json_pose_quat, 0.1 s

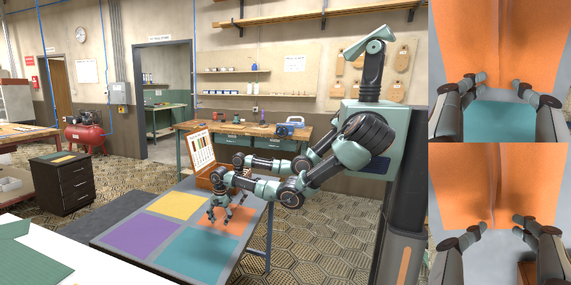R 588 -111 834, 3 7 -100, 100 -1 3, 43, tips 0 -30 146, 12 29 147, -12 30 147. L 589 105 834, 3 -7 -100, -100 1 -3, 42, tips 0 30 146, 12 -30 147, -12 -30 147. Base. Camera 191 1013 1458, 41 -88 -24, -91 -42 0
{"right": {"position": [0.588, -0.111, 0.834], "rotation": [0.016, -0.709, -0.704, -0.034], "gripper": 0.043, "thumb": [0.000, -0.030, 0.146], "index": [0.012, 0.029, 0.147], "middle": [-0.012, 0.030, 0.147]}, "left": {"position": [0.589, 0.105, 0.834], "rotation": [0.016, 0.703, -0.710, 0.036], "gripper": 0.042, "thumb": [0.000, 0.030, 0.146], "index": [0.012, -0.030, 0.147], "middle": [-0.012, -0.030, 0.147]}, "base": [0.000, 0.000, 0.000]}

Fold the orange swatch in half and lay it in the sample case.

{"right": {"position": [0.587, -0.111, 0.832], "gripper": 0.030, "thumb": [0.000, -0.023, 0.144], "index": [0.012, 0.024, 0.146], "middle": [-0.012, 0.025, 0.146]}, "left": {"position": [0.589, 0.106, 0.832], "gripper": 0.029, "thumb": [0.000, 0.022, 0.144], "index": [0.012, -0.024, 0.146], "middle": [-0.012, -0.024, 0.146]}}
